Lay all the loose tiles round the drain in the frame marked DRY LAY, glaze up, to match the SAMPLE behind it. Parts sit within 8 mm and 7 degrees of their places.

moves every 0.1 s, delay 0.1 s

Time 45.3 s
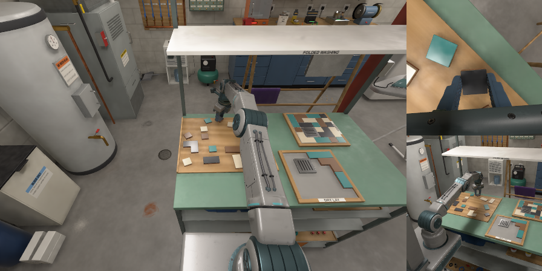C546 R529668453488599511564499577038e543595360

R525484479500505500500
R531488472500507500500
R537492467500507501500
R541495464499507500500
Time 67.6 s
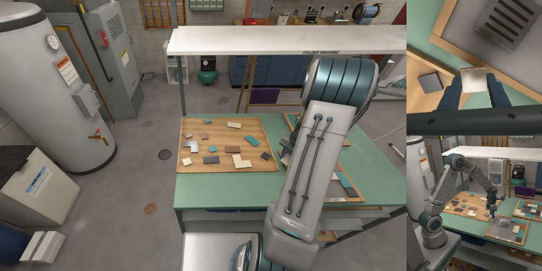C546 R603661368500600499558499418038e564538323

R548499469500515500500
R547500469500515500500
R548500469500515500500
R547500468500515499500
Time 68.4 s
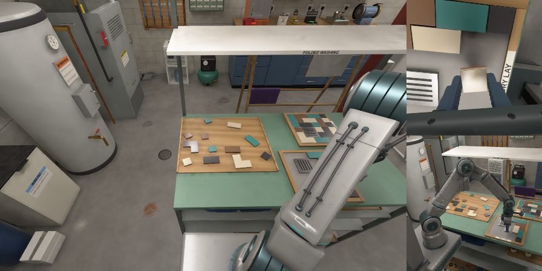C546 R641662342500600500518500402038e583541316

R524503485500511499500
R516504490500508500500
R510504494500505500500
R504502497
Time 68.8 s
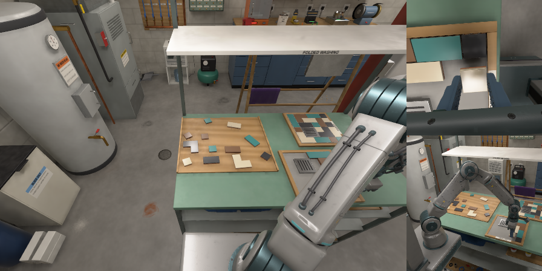C546 R650663336500600500503500400038e589544315

hold
hold
hold
R500506500
R500511500500501500500
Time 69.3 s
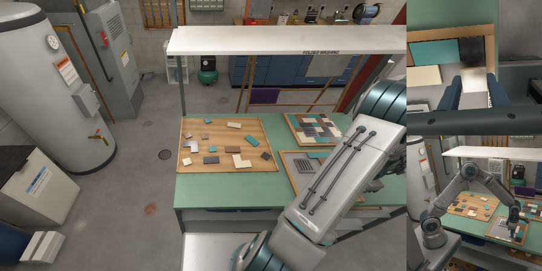C546 R651664336500600500502500400038e590545315

R500512500
R500510500
R500509499
R500508500
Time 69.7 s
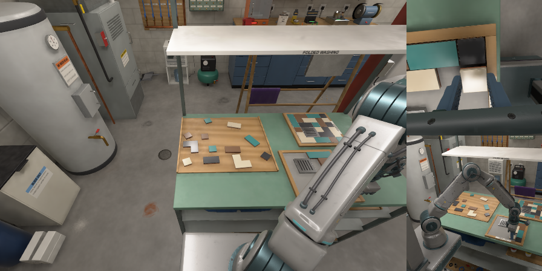C546 R651668336500600500501500400038e592547316

R501506500
R501503500
R501501499
hold
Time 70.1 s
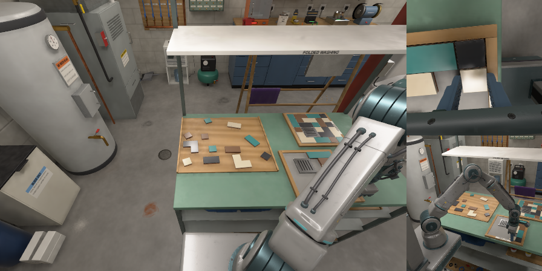C546 R651671335500600500501500400038e593549317

hold
hold
R500500500500500500510
R500500500500500500506
hold
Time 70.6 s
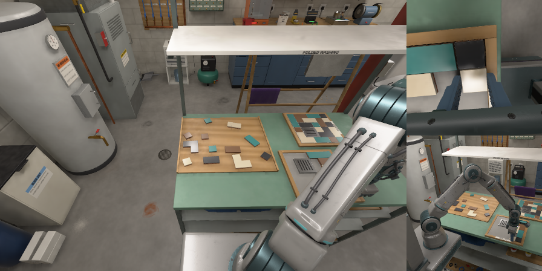C546 R652671335500600500501500400045e593549317

hold
R500497500
R500491500
R495486502500499500504
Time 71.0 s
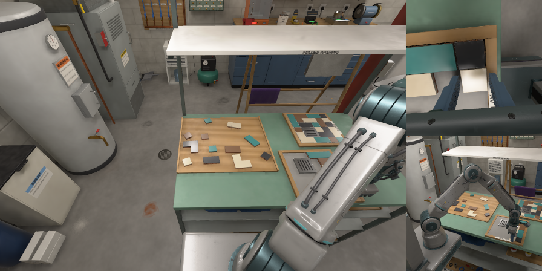C546 R652671335500600500501500400044e593549317

R487483504
R476484507
R466486510
R458490513
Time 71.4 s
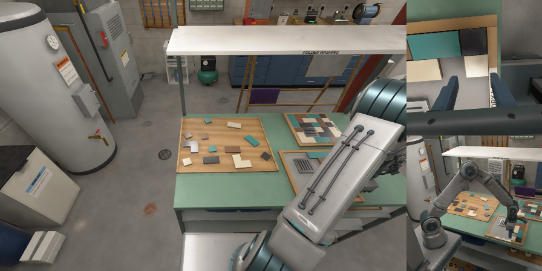C546 R646664337500600500502500400048e588544316

R452494515
R449497516
R449498516500499500500
R449499516
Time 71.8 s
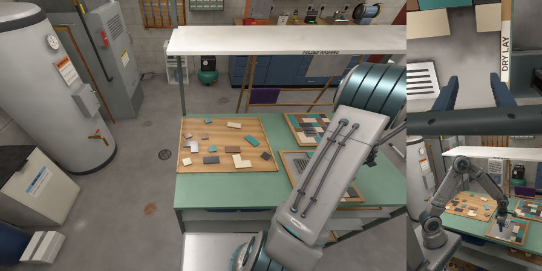C546 R627661343500600500502500400048e575537316

R448500516
R448500516
R448500516
R449500516500499501500
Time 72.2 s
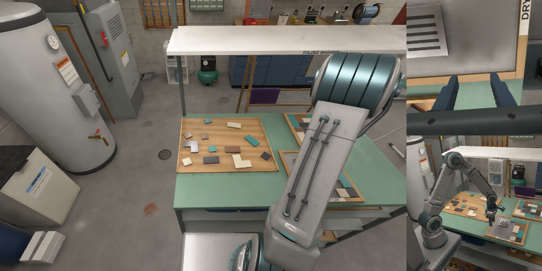C546 R606661350501600500503500400048e563533317

R449500516
R448500516
R448500516
R448500516
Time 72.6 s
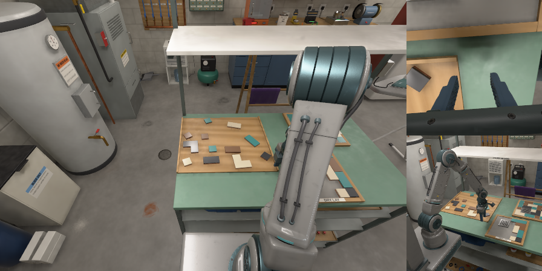C546 R584661357500600500504500400048e551531318

R449500516500499500500
R448500516
R448500516
R449500516
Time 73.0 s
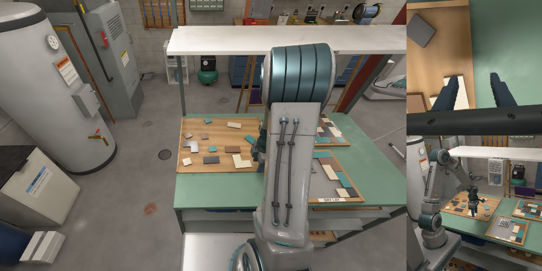C546 R562661364501600500504500400048e539531318

R449500516
R448500516
R448499517500499500500
R451501515
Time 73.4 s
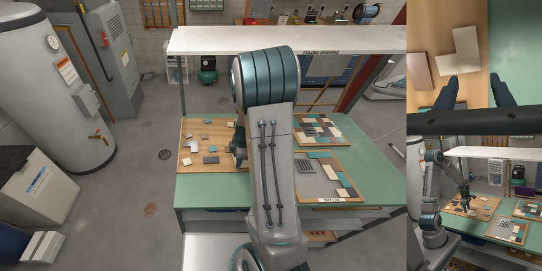C546 R541661371501600500504500400048e527533319

R455503514
R462504512
R470503509500499501500
R479503506
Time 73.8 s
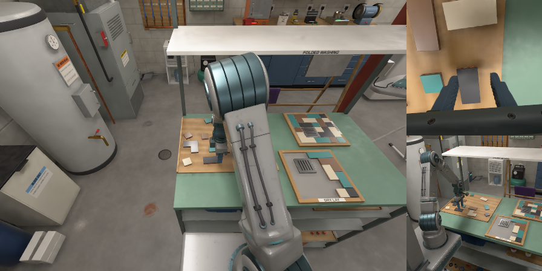C546 R522662377501600499505499400048e517537320

R487504504
R493503502
R497502501
hold
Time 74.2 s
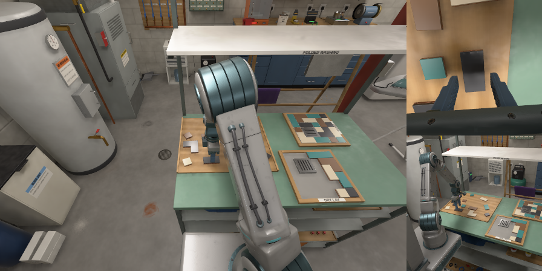C546 R515664379500600499506499400048e514539321

hold
hold
R501507500
R501514500
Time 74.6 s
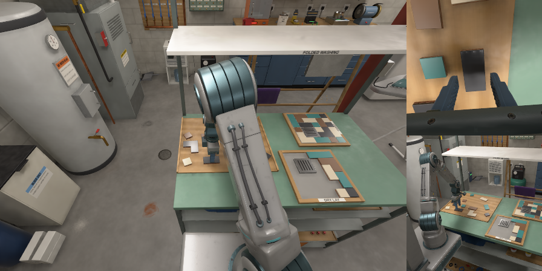C546 R515664379500600500506500400048e514539322

R501517501
R500514500
R500509500
R500505500
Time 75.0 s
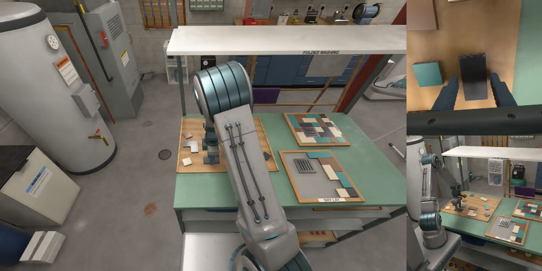C546 R515670379500600499506499400048e513542325

hold
hold
R500500500501500500460
R500500500501500500460
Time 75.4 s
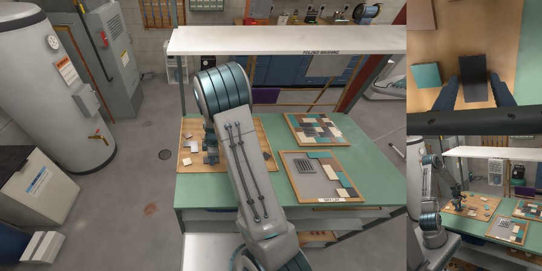C546 R515671379500600500506500400048e513543326

R500500500500500500460
R501500500500500500490
R501498500500500500490
R500493500500500500490
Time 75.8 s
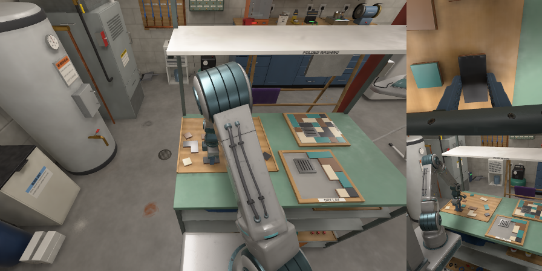C546 R515671379500600500506500400038e513543326

R501487500500499500500
R509484499500496500500
R519483498500492500500
R532485498500488500500
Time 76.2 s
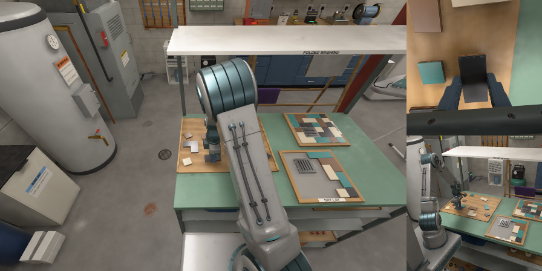C546 R518666379500600500510500401038e514540324

R541488498500484500500
R550492497499483500500
R555495496499482500500
R556497496500482500500
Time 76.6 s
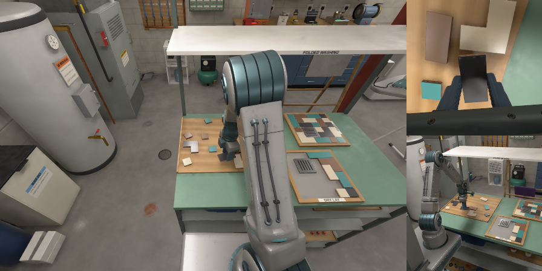C546 R536662378500600500532500405038e525536322

R556499496500482500500
R556500496500482500500
R557500497500482499500
R557500497500482499500
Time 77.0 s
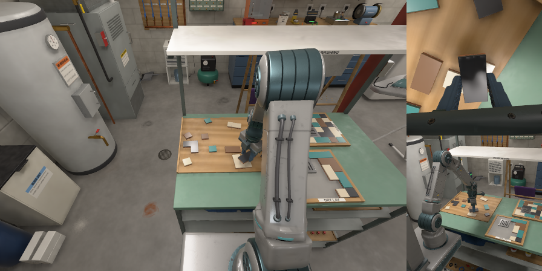C546 R559661376500600500556500417038e540535323

R557500496500482500500
R556500496500482500500
R556499496500482500500
R556499497500482500500
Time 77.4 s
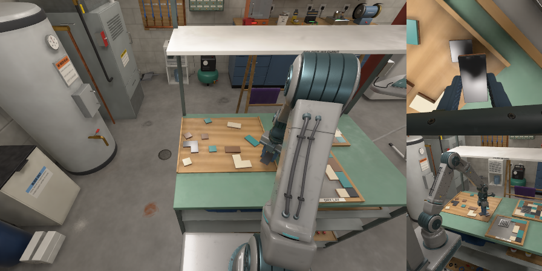C546 R583661374500600500576500435038e555536323

R557500497501482500500
R557500496501482499500
R556499496500482499500
R556500496500482500500
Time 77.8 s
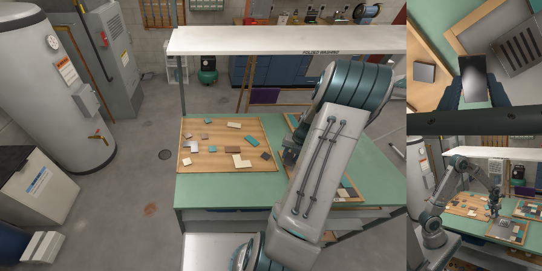C546 R607661373500600500590500457038e570539322

R556500497500483500500
R552502496500483499500
R545503497500482499500
R537504498500484500500
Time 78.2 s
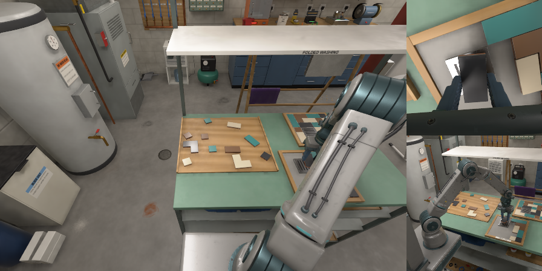C546 R629662371500600499598500482038e584545321

R529503498501486500500
R519503499501490500500
R511503500500494499500
hold
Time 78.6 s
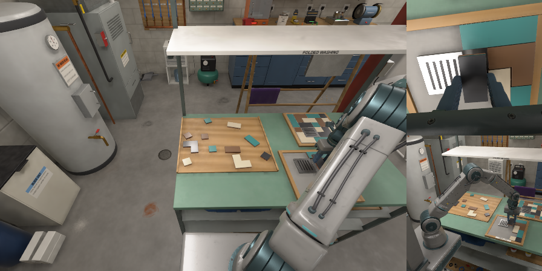C546 R640663370500600500600500500038e593550319

R501501500500499500500
hold
hold
R500505500
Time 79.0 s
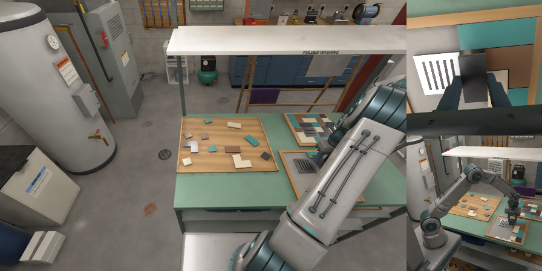C546 R641664370500600500600500501038e593551320

R500511500
R500512499
R500509500
R500507500
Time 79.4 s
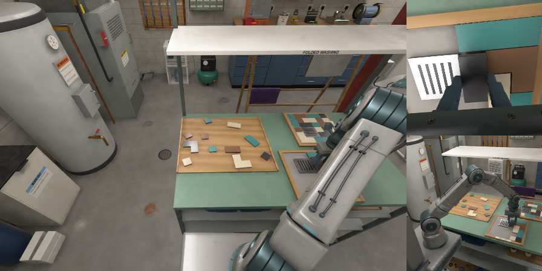C546 R641668370500600500600500501038e594553320

R500506500
R500504500
hold
hold
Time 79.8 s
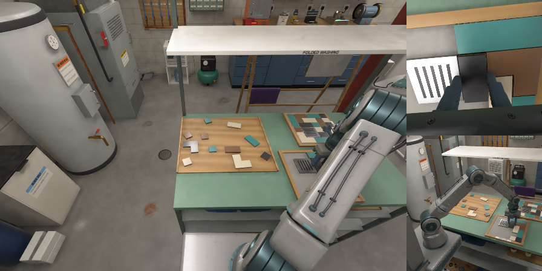C546 R641670370500600500600500501038e595554321

R500500501500500500510
R500500501500500500505
hold
hold
R500499499
